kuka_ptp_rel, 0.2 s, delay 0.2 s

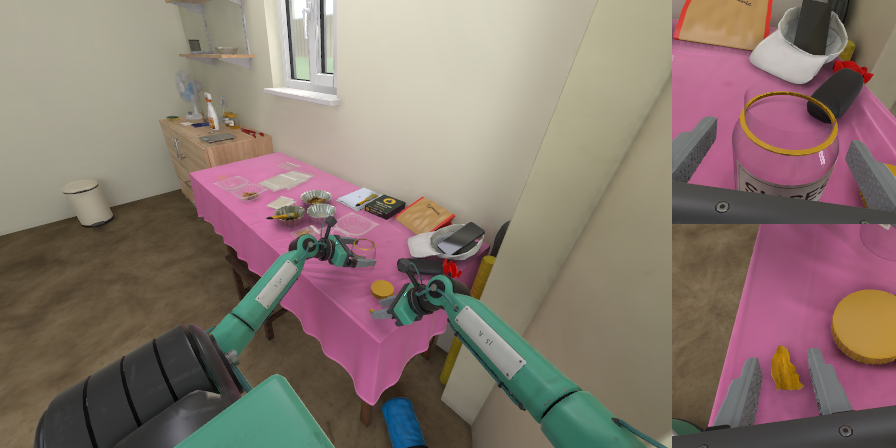R joints 66 -20 -84 46 -81 51 -53, 540 379 25, -18 70 -69, 97 25 0, 39. L joints 5 37 20 90 -101 50 -46, 645 550 67, 89 -29 -34, -31 -95 0, 110. Torso joints 545. Camera 114 71 618, 56 64 -53, 75 -66 0

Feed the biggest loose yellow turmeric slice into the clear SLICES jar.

R: PTP_REL {A1 -0.03, A2 -0.14, A3 0.00, A4 -0.23, A5 0.02, A6 0.00, A7 -0.10}
L: PTP_REL {A1 0.15, A2 -0.39, A3 0.09, A4 -0.45, A5 0.55, A6 -0.30, A7 -1.10}
